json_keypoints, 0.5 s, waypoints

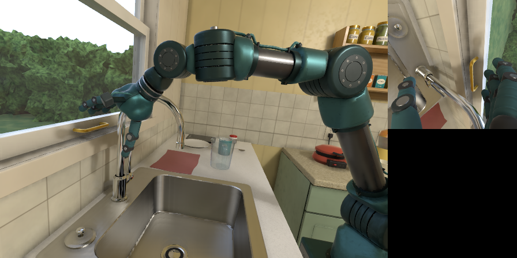R 775 130 433, 69 -16 -71, 69 -16 70, 126, tips 0 -76 144, 35 74 147, 12 64 150, -12 71 147, -35 66 150. Camera 490 602 557, 14 -97 -20, -98 -16 10
{"arm": {"points": [692.5, 148.6, 518.3, 724.1, 141.3, 381.7, 825.2, 118.4, 484.1], "thumb": [0.0, -76.2, 144.4], "index": [34.5, 73.7, 146.7], "middle": [11.5, 64.4, 149.8], "ring": [-11.5, 71.2, 147.5], "little": [-34.5, 65.8, 149.7]}}

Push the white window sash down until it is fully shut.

{"arm": {"points": [619.1, 169.0, 567.2, 644.5, 165.0, 429.1, 751.7, 146.1, 526.6], "thumb": [0.0, -75.7, 144.6], "index": [34.5, 73.6, 146.8], "middle": [11.5, 73.4, 146.5], "ring": [-11.5, 73.4, 146.4], "little": [-34.5, 73.6, 146.5]}}
